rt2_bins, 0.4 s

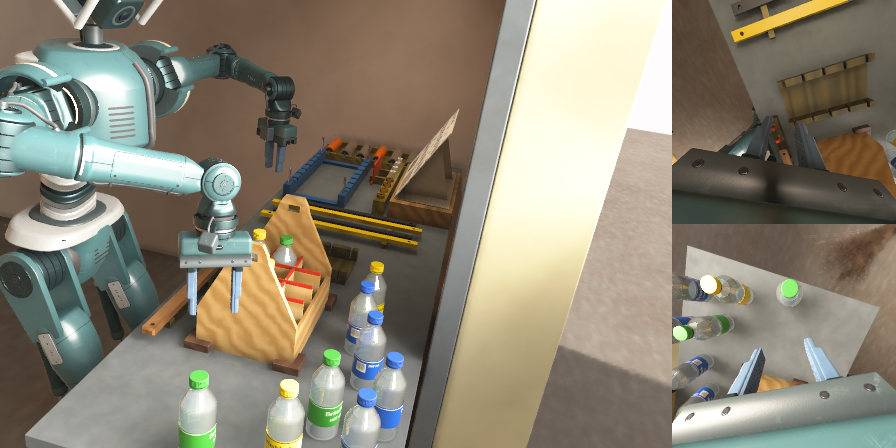R 463 -345 998, 8 -13 -99, -87 -49 0, 56. L 322 360 1006, 0 0 -100, 86 -51 0, 32. Base. Camera 801 -1150 1539, -17 90 -40, 96 24 12

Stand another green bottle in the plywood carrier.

0 139 75 99 126 126 128 126 128 128 128 128 128 128 181 128 128 128
